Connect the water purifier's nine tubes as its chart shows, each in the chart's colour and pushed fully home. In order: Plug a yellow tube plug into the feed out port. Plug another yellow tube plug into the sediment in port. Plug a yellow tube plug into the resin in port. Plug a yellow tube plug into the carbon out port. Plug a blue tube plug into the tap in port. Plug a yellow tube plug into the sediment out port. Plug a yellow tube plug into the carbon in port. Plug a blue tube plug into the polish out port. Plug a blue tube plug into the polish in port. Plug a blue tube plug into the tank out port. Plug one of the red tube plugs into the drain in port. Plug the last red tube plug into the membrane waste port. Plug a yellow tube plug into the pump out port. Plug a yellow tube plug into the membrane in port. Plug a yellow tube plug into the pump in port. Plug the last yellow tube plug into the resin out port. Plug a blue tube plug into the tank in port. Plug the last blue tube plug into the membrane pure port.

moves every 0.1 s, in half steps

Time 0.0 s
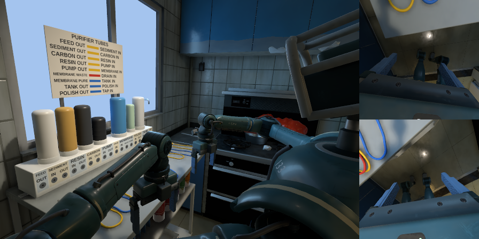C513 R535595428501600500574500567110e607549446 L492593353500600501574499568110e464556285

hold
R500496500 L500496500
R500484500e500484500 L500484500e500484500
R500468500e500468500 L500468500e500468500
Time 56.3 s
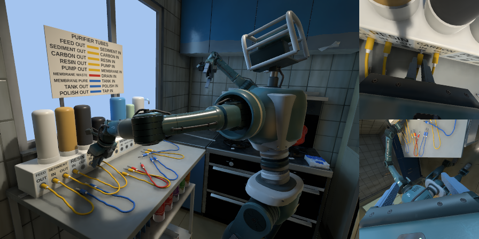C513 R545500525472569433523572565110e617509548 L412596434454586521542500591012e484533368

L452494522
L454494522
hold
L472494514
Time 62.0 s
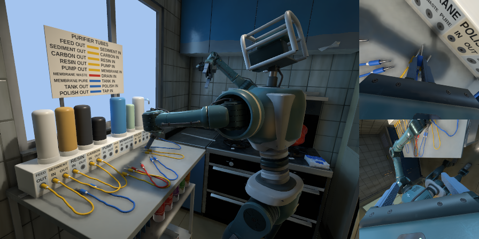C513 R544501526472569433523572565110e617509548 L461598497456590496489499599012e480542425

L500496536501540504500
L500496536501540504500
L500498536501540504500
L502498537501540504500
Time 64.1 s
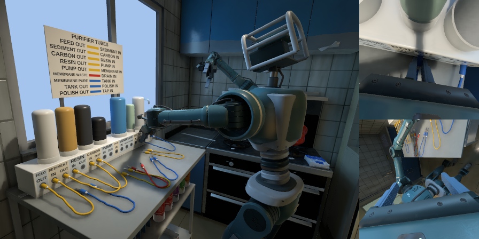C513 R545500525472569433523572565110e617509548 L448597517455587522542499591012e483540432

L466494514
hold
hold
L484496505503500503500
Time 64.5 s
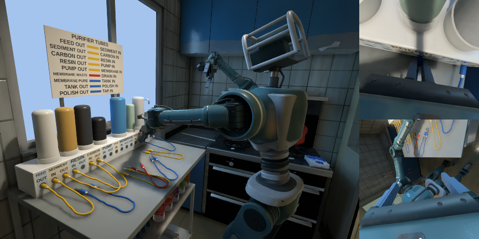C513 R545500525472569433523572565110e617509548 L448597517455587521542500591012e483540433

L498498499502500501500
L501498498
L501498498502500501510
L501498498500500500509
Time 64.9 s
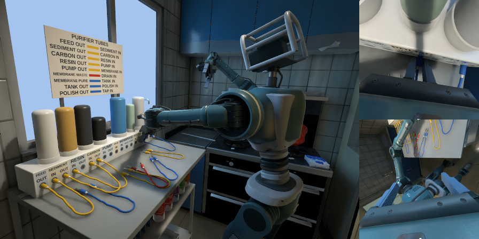C513 R544501526472569433523572565110e617509548 L448596517455587522542499591021e482540432

hold
hold
L502498501
L510484497
L518468489502500501497
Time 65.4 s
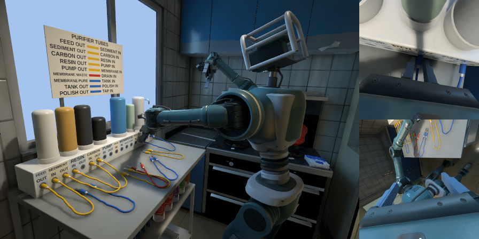C513 R544501526472569433523572565110e617509548 L449595517455587521542500591021e482539431

L531466471500506500500
L541474449500514500500
L548486430500520500500e478484412
L551494418500524500500
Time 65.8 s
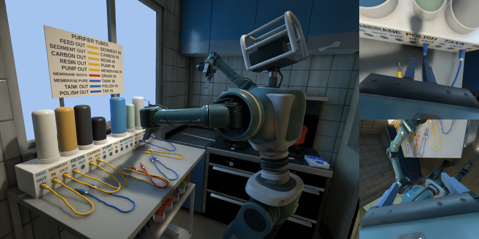C513 R544501526472569433523572565110e617509548 L456589507456586526550499587018e478536418

L553498413498528499500
L556500411499528497500
L554500411501528498500
L553500413500528500500
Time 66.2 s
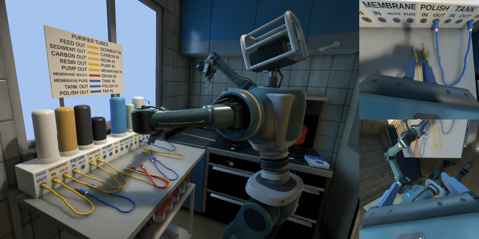C513 R544501526472569433523572565110e617509548 L467589489462586534566499575018e476535396

L553504413500528500500
L552510416500526500500
L542518434499520497500
L530524455499514497500
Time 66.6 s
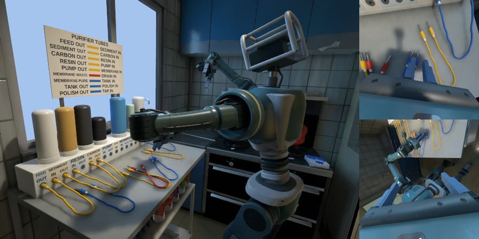C513 R544500525472569433523572565110e617509548 L477591472468586540578500562018e480534377

L514518477500508500500
L505508491
hold
hold
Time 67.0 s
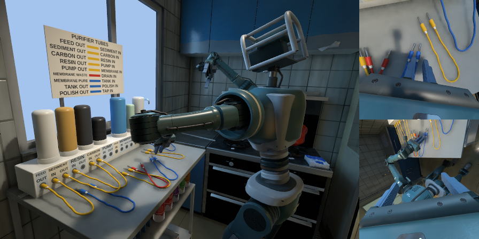C513 R544501525472569433523572565110e617509548 L479593469469586542581500559018e482534373

L490524511499500497500
L482546521e490508530
L485558518
L492550510
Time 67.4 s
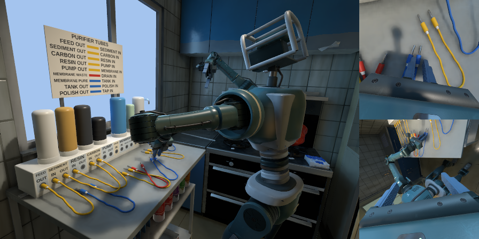C513 R544501526472569433523572565110e617509548 L476600472470586541580500559018e480536378

L499532502498500499500
L499510502
hold
L500500500500500500482
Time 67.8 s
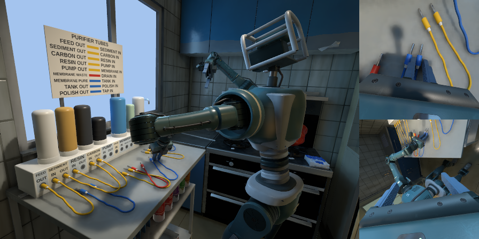C513 R544501525472569433523572565110e617509548 L476604473470587540580500559018e480537379

hold
hold
hold
L499498502
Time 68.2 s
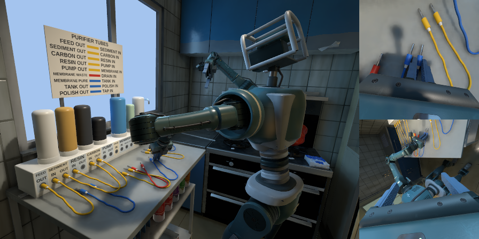C513 R544501526472569433523572565110e617509548 L476604473470587540580500559012e480537379

L497482503
L493466508500496500500
L483466526500488500500
L469476548500478500500
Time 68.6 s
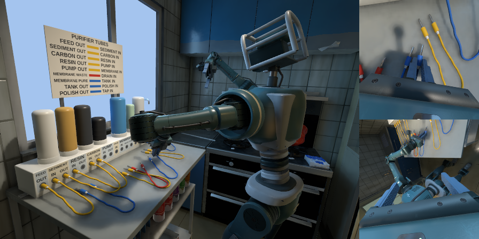C513 R544500525472569433523572565110e617509548 L473599476468587539577500564012e479537381

L457488563500470500500
L453494568500466500500e485506588
L452494570499464502500e489504593
L452494570501464503500e495506594
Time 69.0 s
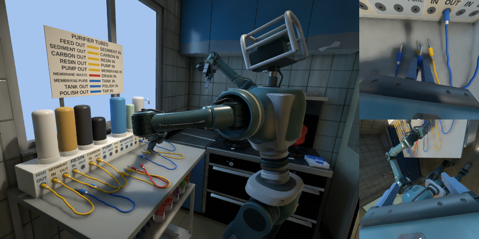C513 R544500525472569433523572565110e617509548 L464597491460587529559500581012e476538399

L447494573502466501500e501506589
L445496568500468500500e506504587
L448496552500480500500
L455498533501490503500
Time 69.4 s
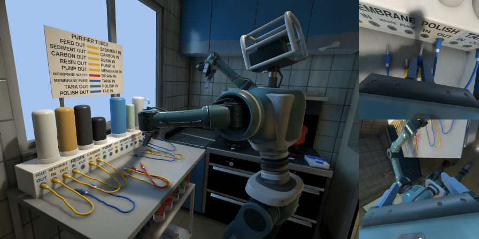C513 R544501526472569433523572565110e617509548 L454597504456587522543499590012e478539416

L471498516
hold
hold
L501500498
hold
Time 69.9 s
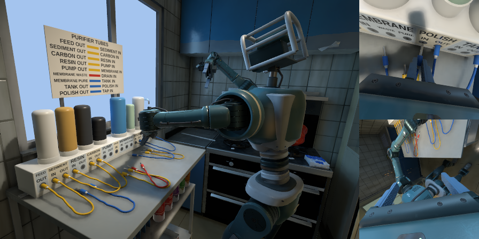C513 R544501525472569433523572565110e617509548 L451596505455587522542499591012e478539418

hold
L490500505499500497500
L478500509
L469498515
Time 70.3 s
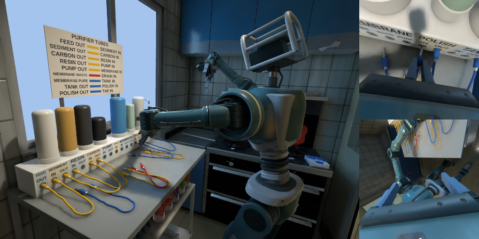C513 R544501525472569433523572565110e617509548 L448596506456587521542499591012e478539420

L465498515
L463496515502500505500
L456496519504500508500
L456494519
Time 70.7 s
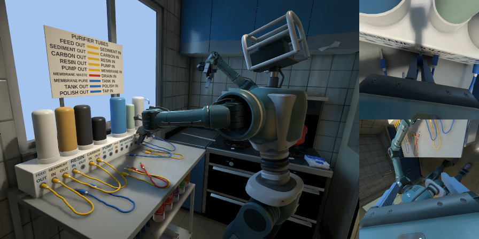C513 R545500525472569433523572565110e617509548 L445596508457588520542500591012e479540423

L450494521506500508500
L459496515
hold
hold
hold
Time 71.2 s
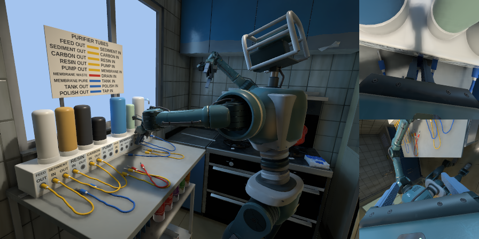C513 R545500525472569433523572565110e617509548 L443596509457588520542499591012e480540425

L485498506504498506500
L498498499503498503500
L501500498
L501500498502500501514
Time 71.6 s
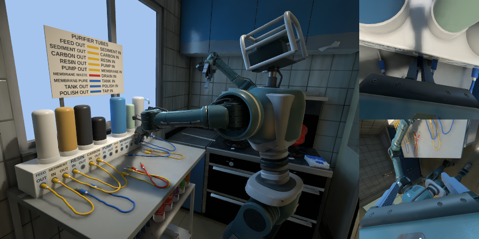C513 R544501526472569433523572565110e617509548 L443596509457588521542499591012e479540423

hold
hold
hold
L503498499
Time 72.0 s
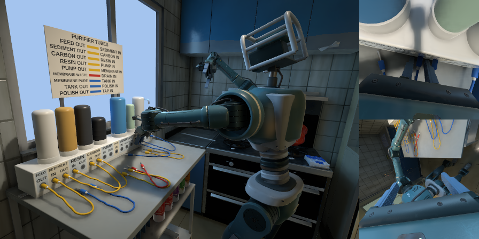C513 R544501526472569433523572565110e617509548 L443596508457588521542499591026e479540423

L510482495e496484492
L515468486500496500500
L513470469500486500500
L506484451499476502500
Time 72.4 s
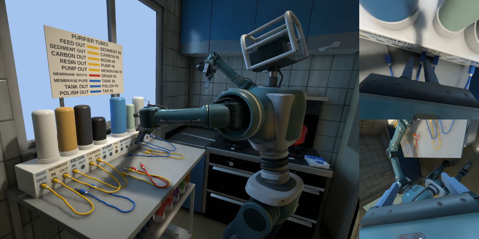C513 R544501526472569433523572565110e617509548 L446591503455587518536499593026e478537420

L499492441499470502500
L496498433500466500500
L494506430500464500500
L496512433499464502500
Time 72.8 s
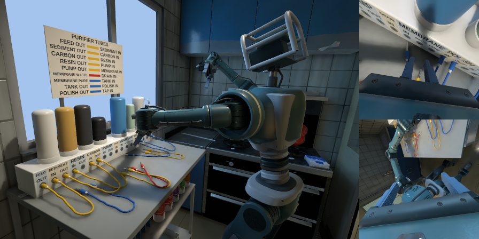C513 R544501525472569433523572565110e617509548 L445591490451587507512499599026e477537412

L498514444499472502500
L497512459500480500500
L497508478500488500500
hold
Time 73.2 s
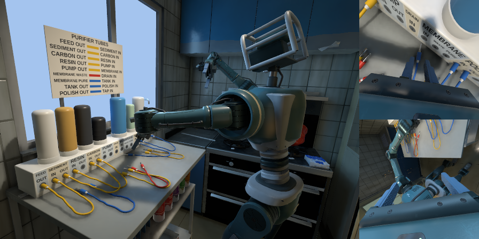C513 R544501525472569433523572565110e617509548 L444593482450587501499499600026e477538408

hold
hold
L489522502
L477544500e502512513
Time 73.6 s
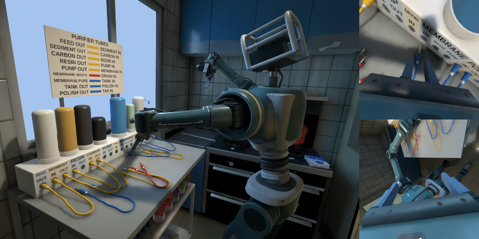C513 R544500525472569433523572565110e617509548 L443596483450587500499499600026e477539408

L479556499e502514511
L487548500
L496530501
L498510499499500502500
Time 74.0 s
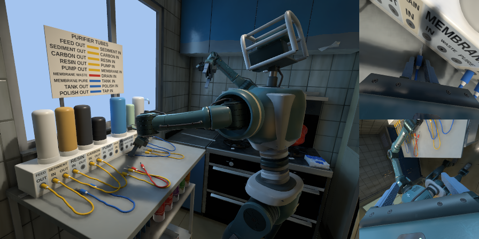C513 R544501525472569433523572565110e617509548 L440604483450587500499499600026e477542410

L500502500499500502474
hold
hold
hold
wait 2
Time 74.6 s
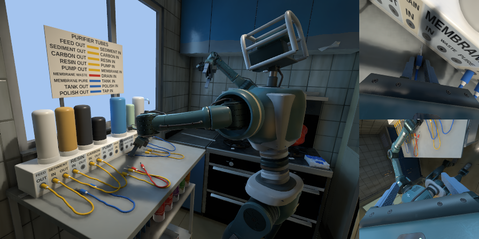C513 R544501525472569433523572565110e617509548 L440604483449586500499499600021e477542410

hold
hold
L501498498
L501478498
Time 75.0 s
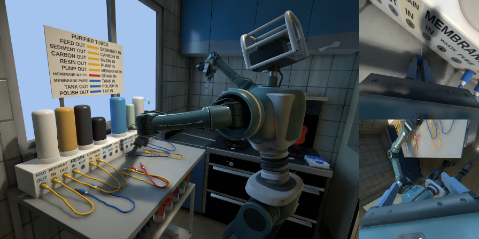C513 R544501525472569433523572565110e617509548 L440604483450586500499499600012e477542410

L501452503
L510432520503504499500
L522432541504510499500
L535454571506518500500
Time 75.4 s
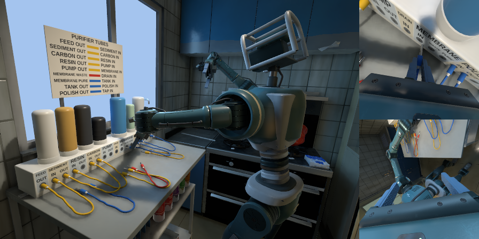C513 R544500525472569433523572565110e617509548 L442593487450587503502498600012e477538411

L544482593506524500500e506494555
L548498605509528499500e510500563
L550500606511528498500e513502561
L550500606511528498500
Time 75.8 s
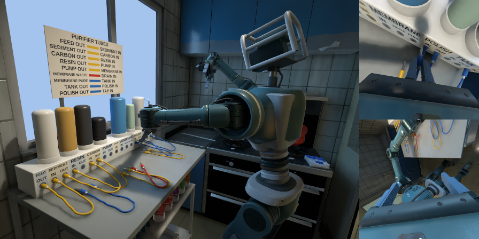C513 R544501526472569433523572565110e617509548 L451590504452586515518493598012e479537423

L549500604510528497500
L548504601510526497500
L543512591508524496500
L527526562507516498500
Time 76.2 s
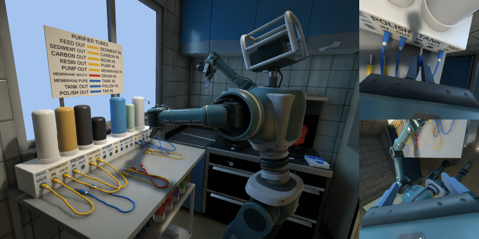C513 R544501526472569433523572565110e617509548 L463591528460586531538485591012e484540436

L512536532504508499500
L503528510e506508508
L501512503
L500500500500500500500
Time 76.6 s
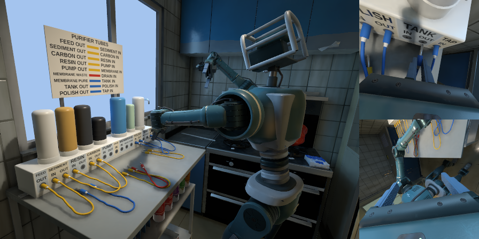C513 R544500525472569433523572565110e617509548 L464597532461585534542483589012e486542439

L500500500
hold
L497498501
L488498504
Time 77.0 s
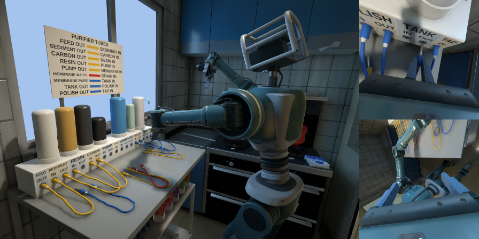C513 R544501525472569433523572565110e617509548 L464597532461586534542484589012e486542439

L477496507
L467498510
L461498516501498503500
L463498517502498505500
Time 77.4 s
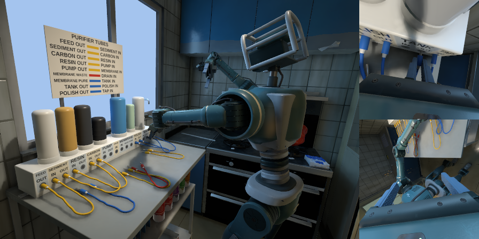C513 R544500525472569433523572565110e617509548 L459596534461586533541484590012e488542441

L463496517504498508500
L456496519
L456496517
L464494513
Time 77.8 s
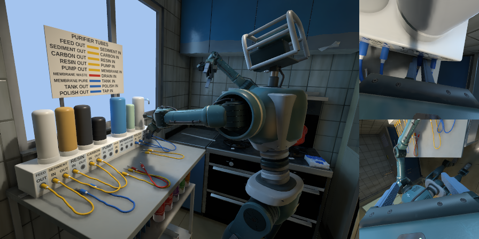C513 R545500525472569433523572565110e617509548 L456596536461586533541484590012e490542444

hold
hold
hold
L483498507506500506500
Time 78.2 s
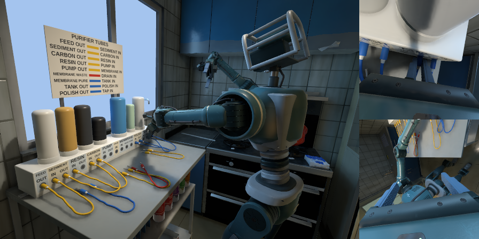C513 R545500525472569433523572565110e617509548 L456596536462586533541485590012e490542445

L498500499503500503500
L501500498
L501500498502500501514
hold
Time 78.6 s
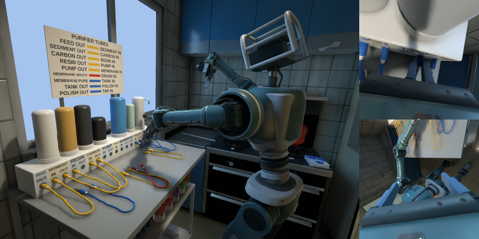C513 R544501526472569433523572565110e617509548 L456596536461586534542483589012e488542443

hold
hold
hold
hold
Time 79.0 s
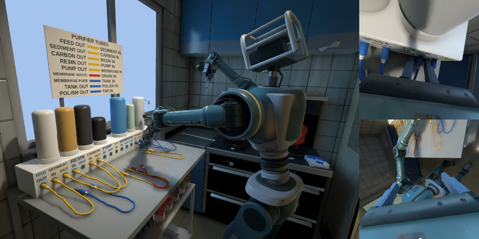C513 R544501525472569433523572565110e617509548 L456596535461586534542483589026e488542443

L503496499
L509480493
L518462479500502500500e480476472
L520460448497508501500
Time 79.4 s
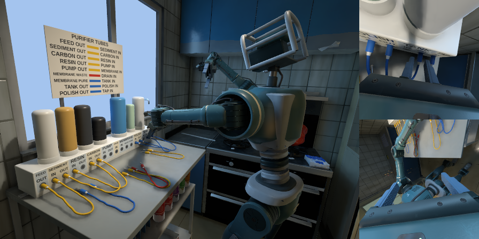C513 R544501526472569433523572565110e617509548 L459591532461585535543483589026e486540440

L514470416496516501500
L511486396496522501500
L509496387495526502500
L512502386493526502500
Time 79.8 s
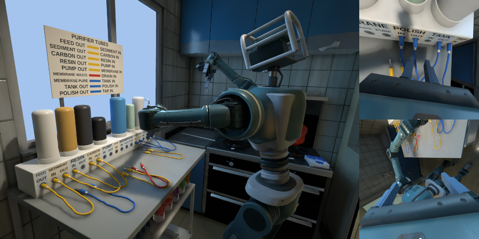C513 R544501525472569433523572565110e617509548 L461588510465586538557488581026e478538418

L510500385493526502500e488486382
L509502387495526502500e497482379
L510502385495526502500
L510500385495526502500
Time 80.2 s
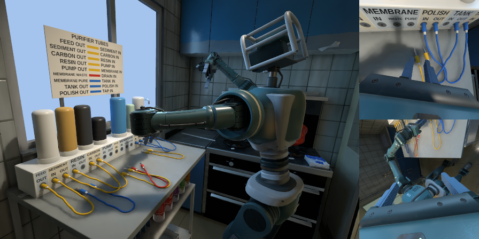C513 R544501525472569433523572565110e617509548 L462588487469586541571492570026e477535393

L510500385495526502500
L509500387495526502500
L509502387494526504500
L509506387496526505500
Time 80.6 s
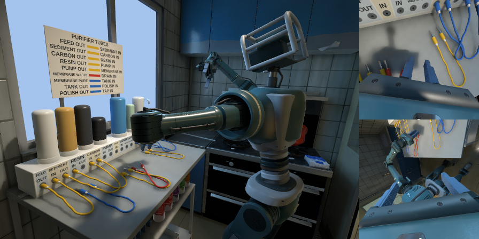C513 R544501526472569433523572565110e617509548 L464588463474586543583497555026e484532368

L510510391497524503500
L507520413497518503500
L506530441497514501500
L502522469
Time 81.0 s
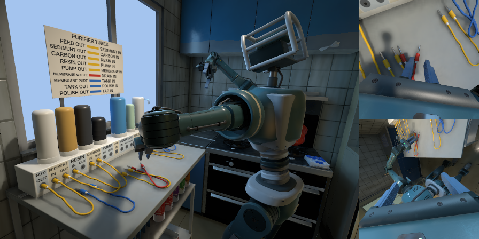C513 R544501525472569433523572565110e617509548 L465592446478587545590500544026e495528352

L499508489500502500500
hold
hold
L494524513
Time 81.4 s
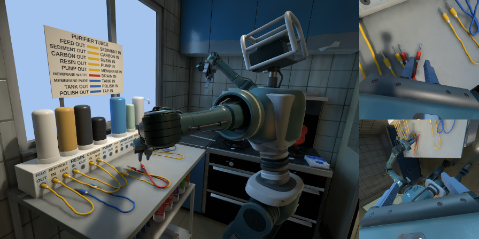C513 R544501525472569433523572565110e617509548 L464593446478586545590500544026e496528351

L488548523
L489560519
L494550511
L499530504
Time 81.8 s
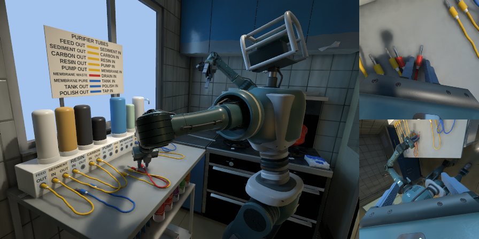C513 R544501526472569433523572565110e617509548 L463604450478587545590500544026e491531356

L499510502
hold
L500500500500500500474
hold
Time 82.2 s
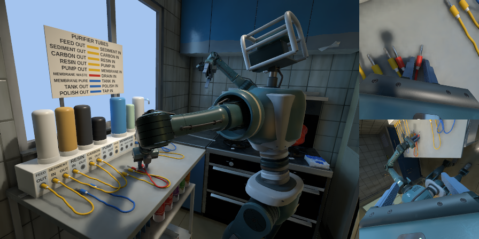C513 R544501525472569433523572565110e617509548 L462604450478587545590500544019e491531357

hold
hold
L500498500
L497482503500498500500
